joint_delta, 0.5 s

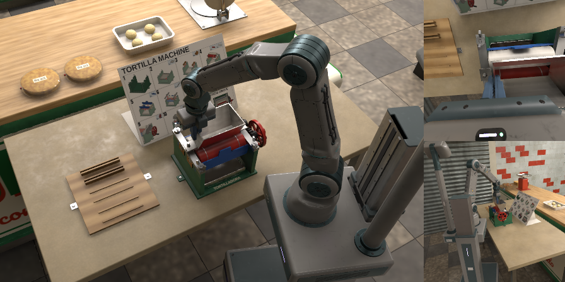R joints 24 13 -14 120 4 47 28, 383 -243 1023, 0 0 -100, -94 -35 0, 3. Torso joints 546. Base. Camera 514 683 2103, -13 -63 -76, -99 15 4

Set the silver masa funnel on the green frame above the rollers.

R500501499499500501500515 B500500500
